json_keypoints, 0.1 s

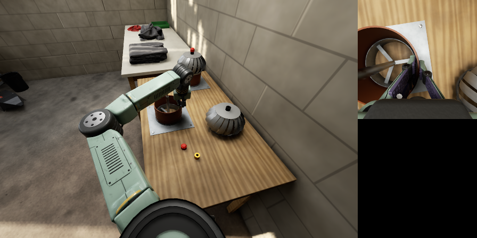R 847 -86 844, 33 -3 -94, -2 -100 2, 6. Base. Head -6 45. Camera 236 -8 1352, 70 -7 -71, -10 -99 0
{"arm": {"points": [807.8, -83.1, 957.8, 847.5, -73.5, 844.2, 846.9, -99.4, 844.8]}, "base": [0.0, 0.0, 0.000], "head": [-0.104, 0.791]}

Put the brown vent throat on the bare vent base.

{"arm": {"points": [806.8, -82.9, 956.3, 847.8, -54.3, 842.6, 846.4, -118.3, 844.1]}, "base": [-0.2, -0.2, 0.000]}
